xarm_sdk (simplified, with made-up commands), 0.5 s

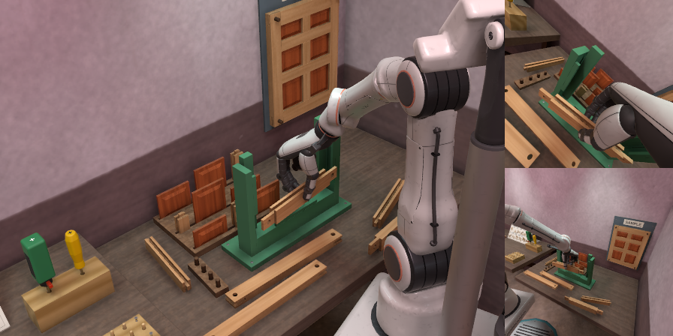R 464 -227 185, -9 2 -100, 99 -6 -9, 17, tips 23 47 178, 30 87 177, 5 85 175, -14 57 94, -30 56 84. Base. Camera -209 906 1133, 49 -68 -55, -83 -56 -5
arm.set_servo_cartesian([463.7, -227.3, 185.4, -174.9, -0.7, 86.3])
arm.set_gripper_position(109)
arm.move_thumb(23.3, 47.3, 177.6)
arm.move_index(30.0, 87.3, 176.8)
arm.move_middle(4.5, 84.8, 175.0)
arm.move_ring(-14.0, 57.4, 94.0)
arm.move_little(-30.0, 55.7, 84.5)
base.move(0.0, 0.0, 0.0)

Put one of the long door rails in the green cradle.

arm.set_servo_cartesian([473.0, -259.6, 136.9, -172.4, -2.0, 81.4])
arm.set_gripper_position(19)
arm.move_thumb(26.7, 80.1, 165.5)
arm.move_index(29.1, 69.8, 170.8)
arm.move_middle(5.5, 71.1, 167.7)
arm.move_ring(-14.4, 57.1, 94.4)
arm.move_little(-29.2, 55.4, 84.4)
